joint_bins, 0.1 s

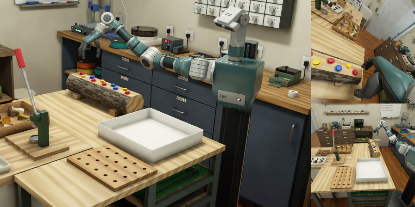R joints 108 109 -46 50 63 -99 -36, 96 -804 222, -1 0 -100, 84 -54 -1, 69, tips 15 5 125, 24 89 126, 6 89 125, -10 40 66, -21 39 60. Torso joints 615. Base. Camera 1965 555 800, -84 -42 -34, -47 88 6

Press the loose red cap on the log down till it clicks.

122 127 138 126 126 124 127 185 128 128 128 128 128 128 128 128 128 128 128 128 128 128 128 128 128 128 128
